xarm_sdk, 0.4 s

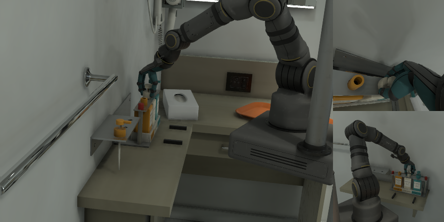R 503 122 140, -1 2 -100, 98 -17 -1, 23, tips 13 21 104, 18 57 105, 2 57 105. Base. Camera -360 1397 571, 50 -81 -30, -84 -54 5
arm.set_servo_cartesian([503.2, 122.4, 140.5, -179.2, -0.9, 80.0])
arm.set_gripper_position(247)
arm.move_thumb(13.1, 20.6, 104.0)
arm.move_index(17.8, 56.6, 104.9)
arm.move_middle(2.4, 56.7, 105.4)
base.move(0.0, 0.0, 0.0)

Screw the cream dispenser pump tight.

arm.set_servo_cartesian([505.4, 123.0, 141.0, -180.2, 0.0, 43.2])
arm.set_gripper_position(91)
arm.move_thumb(15.4, 44.5, 95.3)
arm.move_index(16.9, 41.7, 100.2)
arm.move_middle(3.7, 46.6, 101.7)
base.move(0.0, -0.1, 0.0)
